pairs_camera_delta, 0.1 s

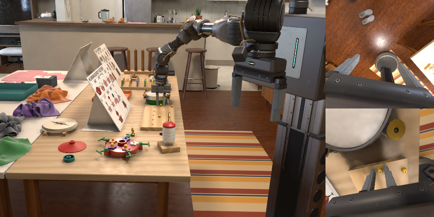R -12 -27 1911, -2 95 31, 100 2 -1, 25. L 212 -1 754, -2 95 31, -52 -27 81, 110. Base. Camera 597, 2 -95 -31

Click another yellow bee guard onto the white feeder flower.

R: position x=+0 y=+0 z=+1 rotation rx=+0.2 ry=-0.1 rz=+0.0 grip=-25 | L: position x=+0 y=+0 z=+0 | base forward=+0 left=+0 turn_left=+0.0
